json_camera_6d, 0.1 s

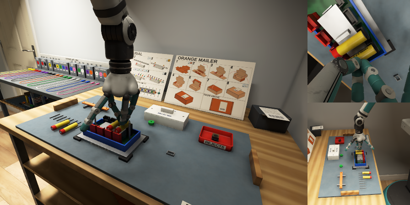R -101 51 474, -5 92 38, 89 21 -39, 0, tips 0 -5 147, 112 -36 130, 6 5 150, -6 5 150, -112 -37 130. Base. Camera 338, 5 -92 -38
{"arm": {"position": [-0.101, 0.051, 0.474], "rotation": [0.444, -0.322, 0.836, 0.895, 0.213, -0.392], "gripper": 0.000, "thumb": [0.000, -0.005, 0.147], "index": [0.112, -0.036, 0.130], "middle": [0.006, 0.005, 0.150], "ring": [-0.006, 0.005, 0.150], "little": [-0.112, -0.037, 0.130]}, "base": [0.000, 0.000, 0.000]}

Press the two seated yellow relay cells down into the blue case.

{"arm": {"position": [-0.101, 0.061, 0.478], "rotation": [0.444, -0.322, 0.836, 0.895, 0.213, -0.393], "gripper": 0.000, "thumb": [0.000, 0.006, 0.141], "index": [0.106, -0.034, 0.134], "middle": [-0.001, -0.002, 0.141], "ring": [0.004, -0.005, 0.143], "little": [-0.107, -0.035, 0.134]}, "base": [0.000, 0.000, 0.000]}
